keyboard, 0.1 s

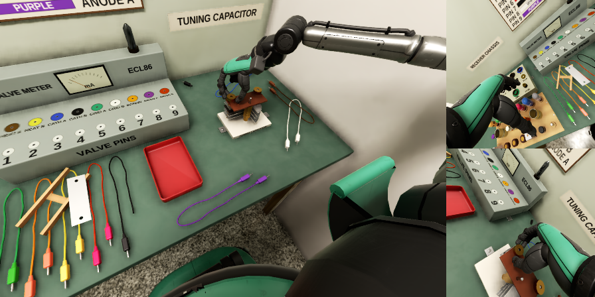R 52 357 445, 0 100 0, -84 0 54, 26, tips 15 27 124, 24 68 125, 6 68 125, -10 42 58, -22 41 52. L -454 190 -25, 0 100 0, 46 0 -89, 96, tips 15 12 123, 21 -106 124, 4 -106 125, -13 -107 122, -28 -104 102. Base. Head -28 47. Camera 1261, 6 81 58, 100 -7 0

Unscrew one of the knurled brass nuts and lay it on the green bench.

R> e9 index 0 1 0 middle 0 1 0 little 0 0 2
